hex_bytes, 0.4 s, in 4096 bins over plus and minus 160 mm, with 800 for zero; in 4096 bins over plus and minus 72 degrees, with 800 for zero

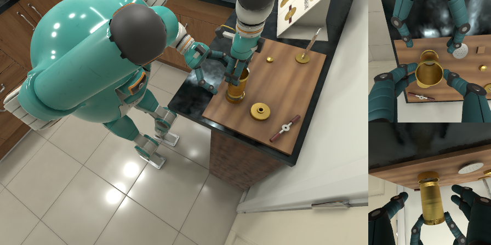R 72 510 412, 71 54 -45, 59 -9 80, 87, tips 0 -53 146, 12 52 147, -12 52 147. L 117 453 382, 1 100 0, 59 0 81, 46, tips 0 33 145, 12 -31 146, -12 -31 146. Base. Camera 1407, -10 89 44, 99 11 0

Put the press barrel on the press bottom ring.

84E7DDA8E7F97F880A4DE8008008008008008008008008008057FE8C2800800800BF4800800800800800800800800800800800800
